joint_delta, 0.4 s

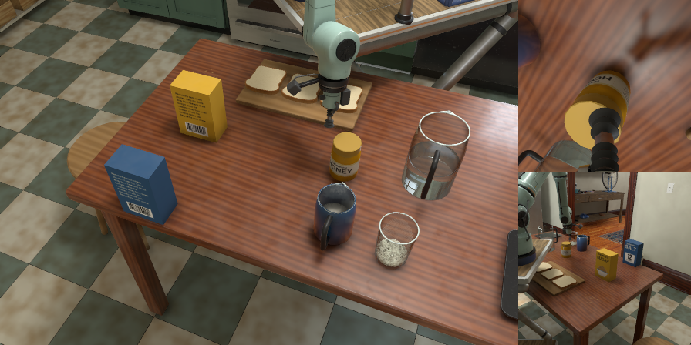R joints -65 43 2 124 -117 4 2, 445 445 149, 12 21 -97, 5 -98 -20, 40. Camera 872 1163 924, -21 -63 -75, -93 37 -4

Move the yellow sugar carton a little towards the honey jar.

R743506699563254695649500
